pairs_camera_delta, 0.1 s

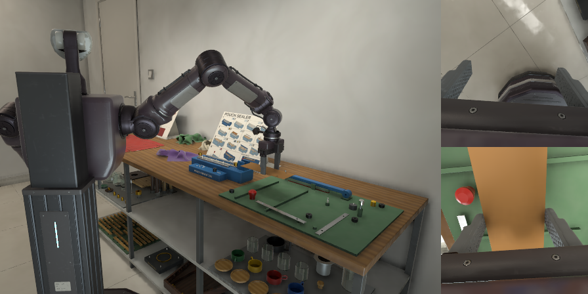R 200 90 1184, -1 97 24, 73 -16 67, 77. L -711 213 1573, -2 97 23, 100 1 7, 110. Base. Camera 1237, 2 -97 -23

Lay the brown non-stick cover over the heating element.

R: position x=-28 y=-28 z=+35 rotation rx=+0.0 ry=-0.3 rz=+0.3 grip=-6 | L: position x=+0 y=+0 z=+0 rotation rx=+0.1 ry=+0.0 rz=+0.0
